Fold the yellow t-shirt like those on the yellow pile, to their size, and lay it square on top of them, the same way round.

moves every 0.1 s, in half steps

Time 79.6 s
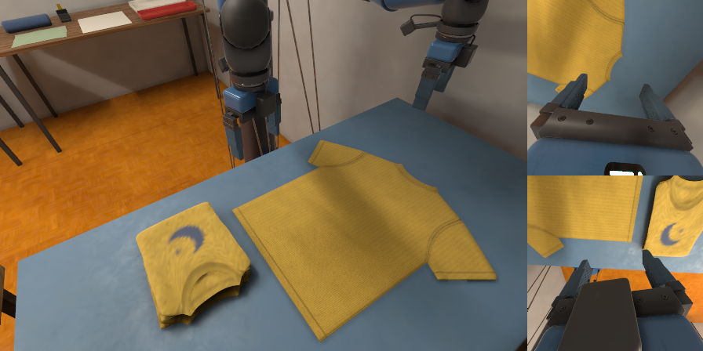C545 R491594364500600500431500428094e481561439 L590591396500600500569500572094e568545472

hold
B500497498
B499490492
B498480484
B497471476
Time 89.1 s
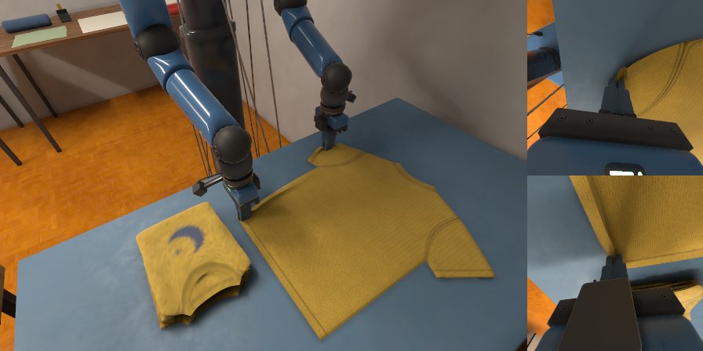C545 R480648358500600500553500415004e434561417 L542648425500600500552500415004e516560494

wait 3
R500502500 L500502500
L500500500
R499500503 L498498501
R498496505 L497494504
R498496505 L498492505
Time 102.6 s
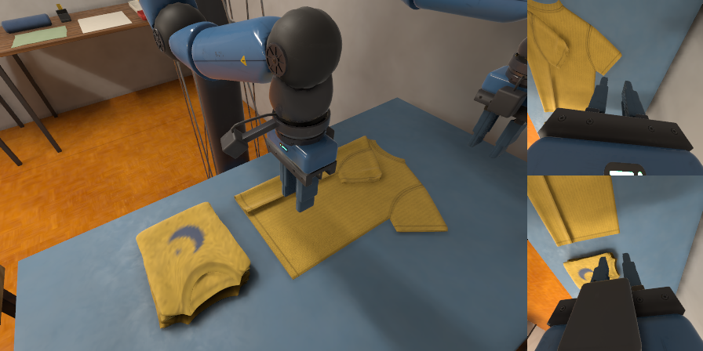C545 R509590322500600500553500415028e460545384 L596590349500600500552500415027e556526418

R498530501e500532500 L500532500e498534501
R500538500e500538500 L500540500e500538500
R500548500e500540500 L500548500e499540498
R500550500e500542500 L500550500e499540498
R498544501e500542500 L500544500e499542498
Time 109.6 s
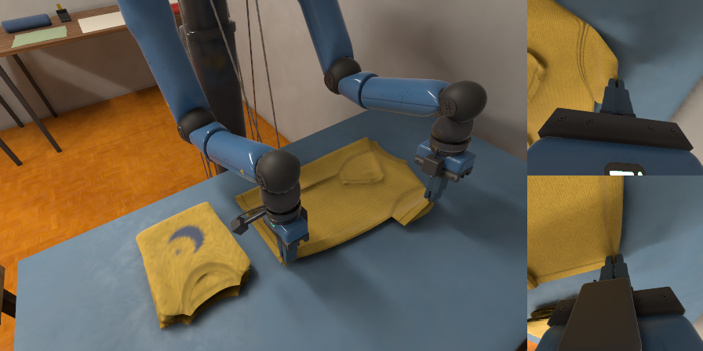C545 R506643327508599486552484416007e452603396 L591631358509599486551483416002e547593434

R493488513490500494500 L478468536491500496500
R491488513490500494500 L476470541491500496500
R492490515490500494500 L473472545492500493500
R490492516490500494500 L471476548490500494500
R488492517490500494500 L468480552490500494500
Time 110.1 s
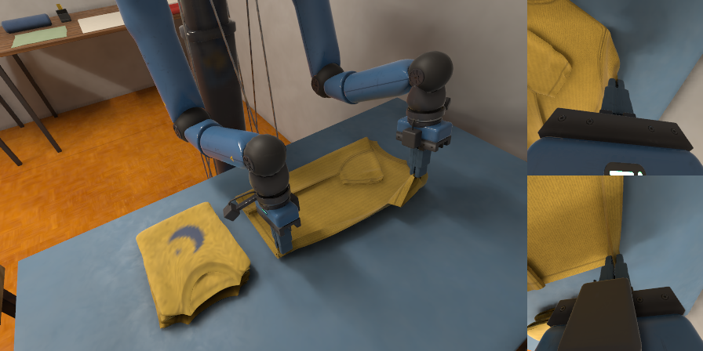C545 R504640330514596477551473418006e447607403 L583623369514596477550473418002e540602446

R489492519490500494500 L469484554490500494500
R489494519490500494495 L467490555490500494500
R489496519490500494500 L467496555490500494500
R488496517490500494500 L467498555490500494500
R488498517490500494500 L466504553491500496500
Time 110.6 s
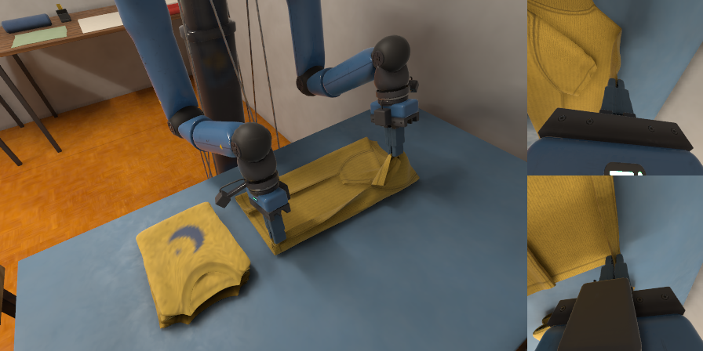C545 R501639335520593468549462421005e440609412 L574621384520592467548462421002e530609463

R488500517488500495500 L468508552490500494500
R490500516487500493500 L471514548490500494500
R492500515489500492500 L471518546490500494500
R491504513490500494500 L474522542490500494500
R493506513490500494500 L477524538490500494500
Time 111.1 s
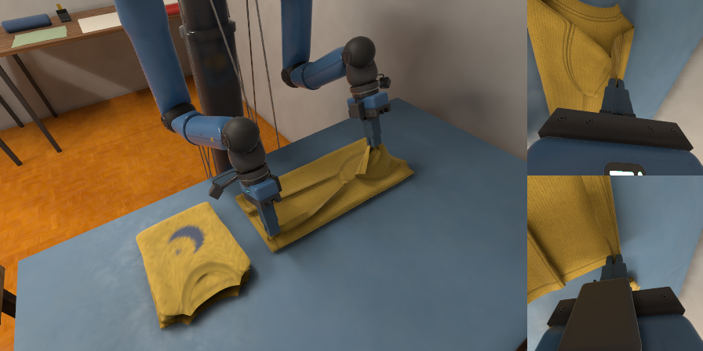C545 R498639339525588459546452425004e432611421 L567624396525588460546453425002e519611484

R495504512490500494500 L481526534491500496500
R494504510491500496500 L483526529491500496500
R495506507491500496500 L486528525491500496500
R495508507493500495500 L488530521490500494500
R496508506493500495500 L490530516491500496500
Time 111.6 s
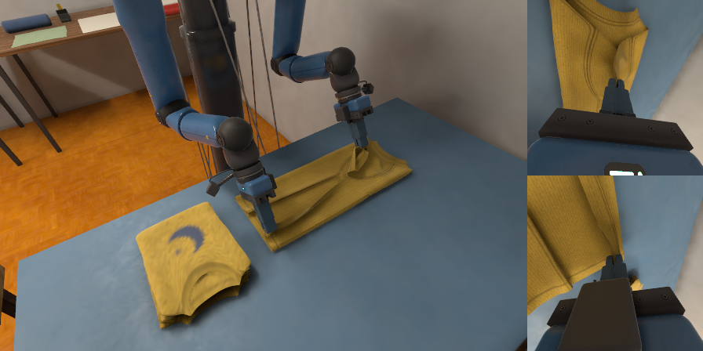C545 R497641342530582452543443430004e426611428 L562632405530582452543443430002e510608501

R497508504493500495500 L491528513494500496500
R497506504494500496500 L494528510494500496500
R497506504494500496500 L495526507494500496500
R501506502494500496500 L496522504494500496500
R500506500495500498500 L497518504496500496500
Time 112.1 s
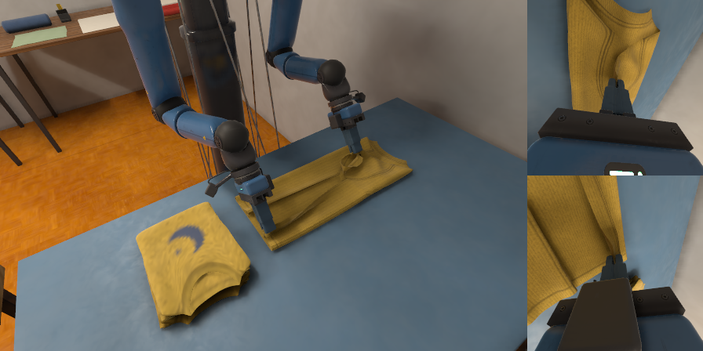C545 R496643343533578447541438433004e423611431 L560640407532578447541438433002e507605510

R498504501496500497500 L499514503496500497500
R500502500496500497500 L499514503497500499500
R500502500 L500510500
hold
L500500500499500498500
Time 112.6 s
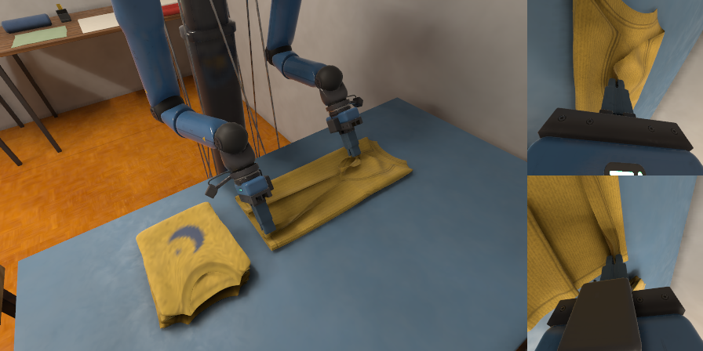C545 R496644343534576445540436435004e421611433 L560643408533577445540436435002e506605512

hold
hold
L500500500
hold
R500500500500500500512 L500500500500500500513
R499498503504500503500 L499498503504500503500
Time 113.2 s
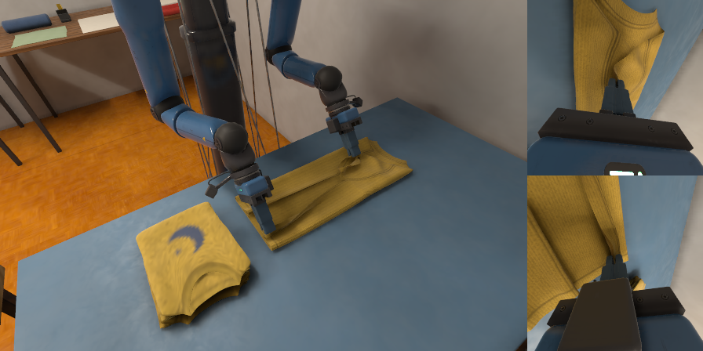C545 R496644343533577445540436435004e421611433 L560643408534577445540436434002e506604512

R496498506509500504520 L496496506510500506521
R496496506513500507500 L497496508513500507500
R496496506513500509524 L495496507513500509507
R495496507513500509500 L495496507513500509500
R495496507513500507500 L495496507513500507500
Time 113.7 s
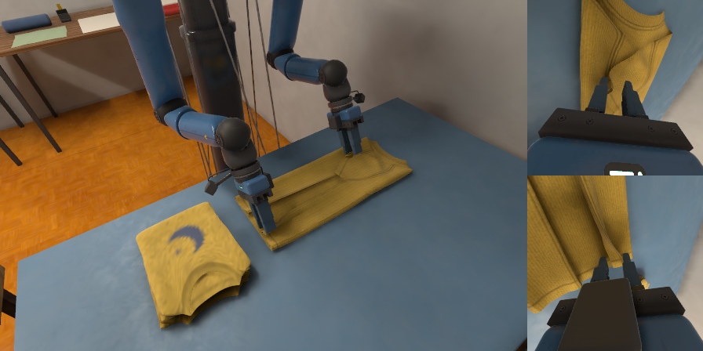C545 R495643345528584454544446429028e425611429 L559642410528584454544446428028e508606508

R495498507513500507500 L494498510513500509500
R496500509513500509500 L496498509513500509500
R496500509513500509500 L496500509513500507500
R495500507513500509500 L495500507513500507500
R495498507513500507500 L495500507513500509500
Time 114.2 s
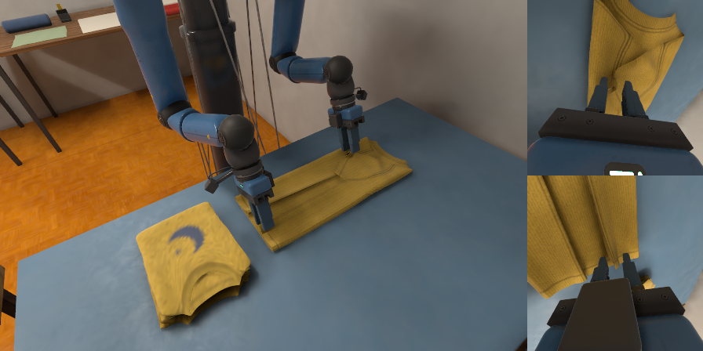C545 R493643347522591464548458423028e429611425 L557642412522591464547458423028e510608502

R495498507513500507500 L496500509513500509500
R498500505510500506500 L496498506510500506500
hold
hold
hold
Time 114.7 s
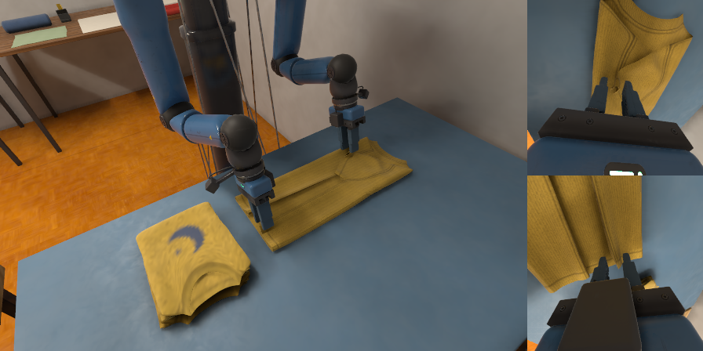C545 R493643348518594471549466420028e431611422 L557641413518594471549466420028e512609499

R499502498506500504500 L499500503502500499500
R501506497513500507500 L497502504503500501500
R503510496519500511500 L497504504504500503500
R502512495522500513500 L498504505504500503500
R504508494520500513500 L496502506504500503500
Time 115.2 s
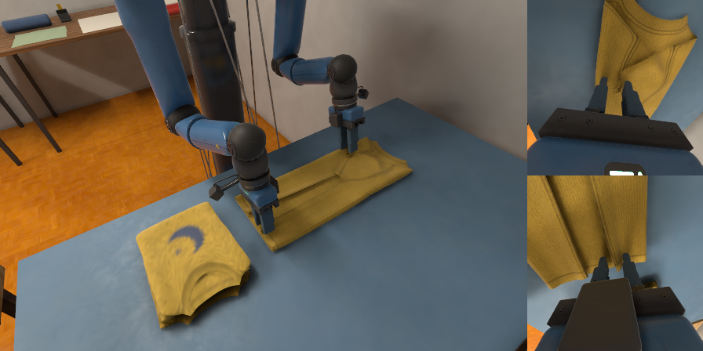C545 R493645347509598485552482416028e437610415 L556642414516595473550469419028e512609499

R501506497513500509500 L496502506504500503500
R496502506507500505500 L496500506503500501500
R494500510 L494500510
R491500513 L492500511
R491500513 L494500510
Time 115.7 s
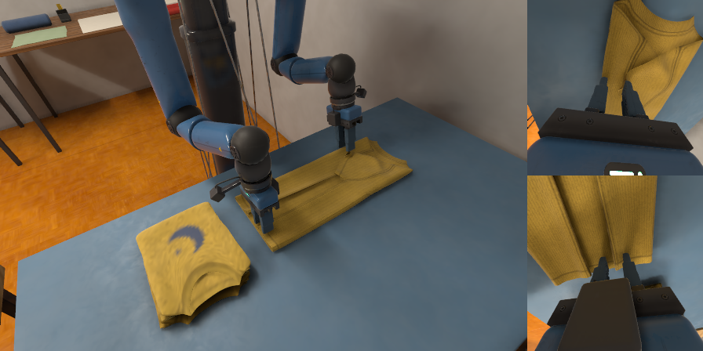C545 R492646349506599489552488416028e439610413 L555643417516596475550470419028e511609500

R491500513 L494502510
R491500513 L494502510
R493500513 L494500510
R493500513 L494500510
R492500515 L494502510
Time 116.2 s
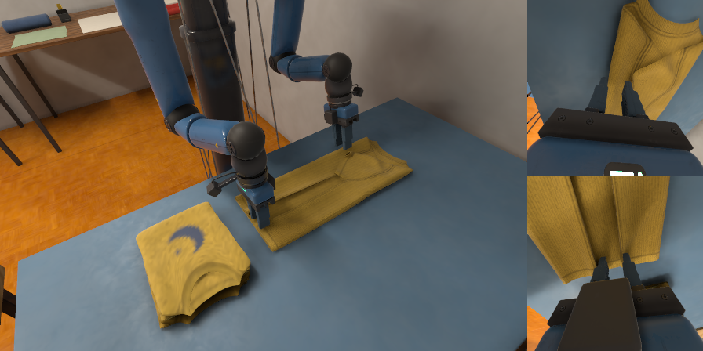C545 R490646353506599489552488416028e436610416 L553643419516596475550470419028e510608503

R491498513 L494498510
R496484509496500497500 L495486507497500499500
R498472505493500495500 L495472503495500498500
R498470505493500495500 L494472501495500498500
R500476504494500496500 L496478500496500497500
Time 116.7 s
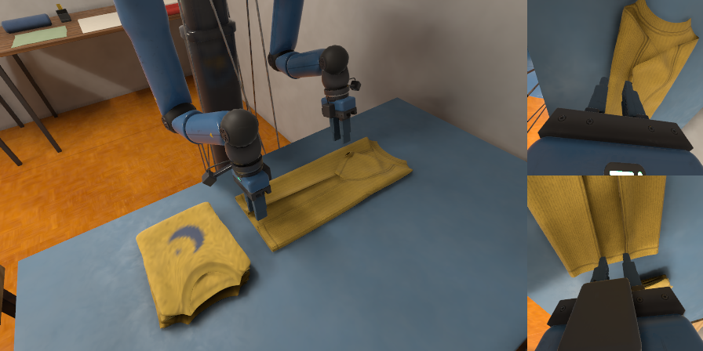C545 R489640355509598485552482416028e434611420 L551638421517594472549467420028e509607506

R501484502495500498500 L497484499
R500492500497500499500 L499490498499500498500
R500496500 L500496500
hold
hold
hold
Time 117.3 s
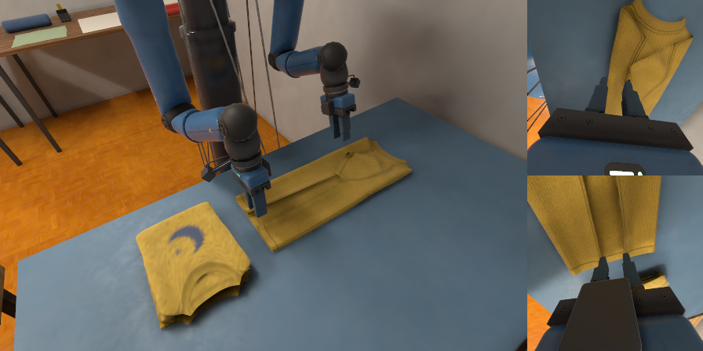C545 R489639355510598483552480417028e433611420 L551636420518594471549466420028e509607506

R500496500 L500496500
R500484500e498484501 L500484500e500484500
R500468500e498466501 L500468500e498466501
R500456500e498458501 L500456500e500456500
R498448501e502458499 L498448501e501458497
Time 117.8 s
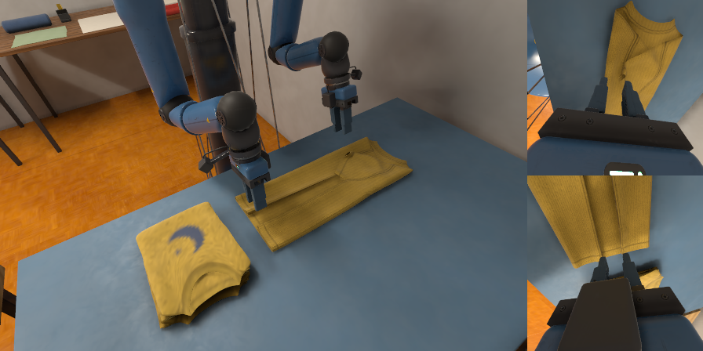C545 R489631355510598483552480417028e433605420 L551628420518594471549466420028e509601506

R500448500e502458499 L500448500e501460497
R500456500e500458500 L500456500e500458500
R500458500e498458501 L500458500e498458501
R500458500e498458501 L500460500e498458501
R500462500e498458501 L500464500e499458503
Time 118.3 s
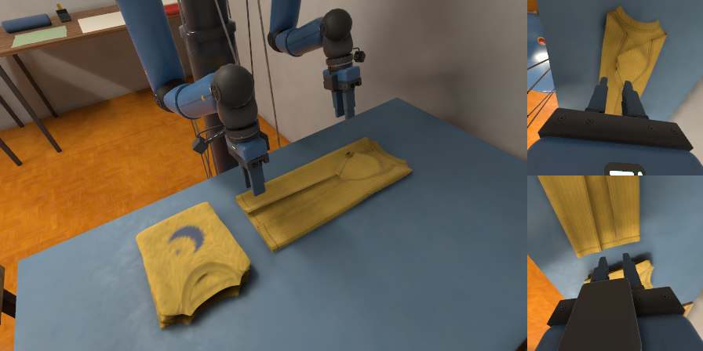C545 R489618355510598483552480417028e433593420 L551616420518594471549466420028e509589506

R500474500e496462504 L500474500e498460505
hold
hold
R500500500
hold
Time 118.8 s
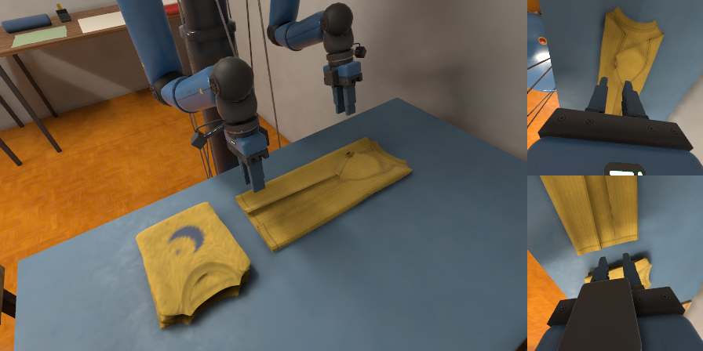C545 R489616355510598483552480417028e433588420 L551614420518594471549466420028e509584506

hold
R498498501500502500500 L500498496500502500500
R497500504500504500500 L499498489500504500500
R496502504502508499500 L496500479502506499500
R495502507502510499500 L496502470502508499500
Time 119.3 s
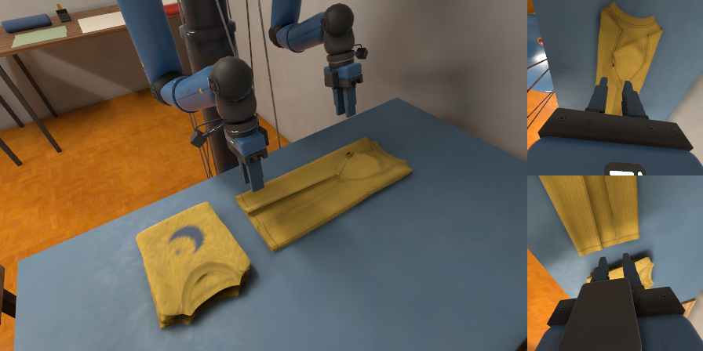C545 R488616356510598483548481414028e433588421 L551614417517594471546466418028e511585504

R493502508502514499500 L496504462502512499500
R492504511502518499500 L495504453503514501500
R490504512502520499500 L491504446504516500500
R491506513504522498500 L486504440505518497500
R489508514504526500500 L481506436505520497500
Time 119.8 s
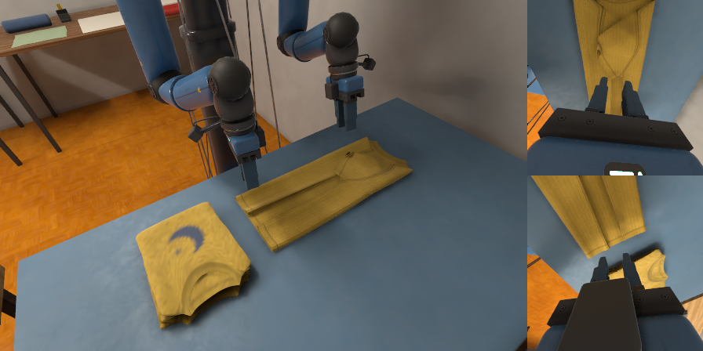C545 R486618359508598484531482407028e430589423 L548615403514595472533469411028e517588492

R489508514504528500500 L479506432504522500500
R489508514504528498500 L475506428504524500500
R490510516504530498500 L470506426506526499500
R488512517504532500500 L465508426506528499500
R488514517506534499500 L461508426506530499500
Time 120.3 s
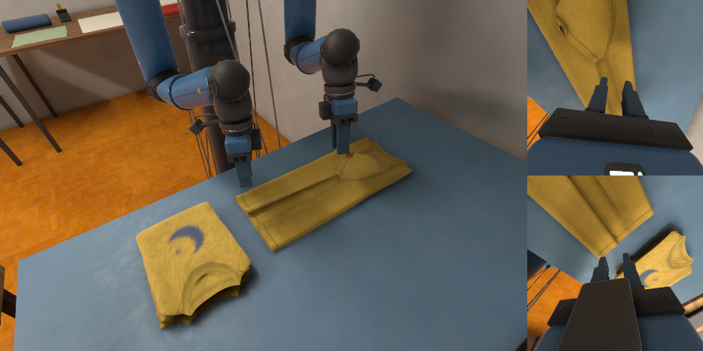C545 R483621363504599486502486401028e428589426 L540618383509597475509475404028e522588473

R489514514506534499500 L454508427506530499500
R491516513504534498500 L451510428506530499500
R492516515504536498500 L450510431506530499500
R492516515506536499500 L449510434506532499500
R495518512506536499500 L446512437506532499500
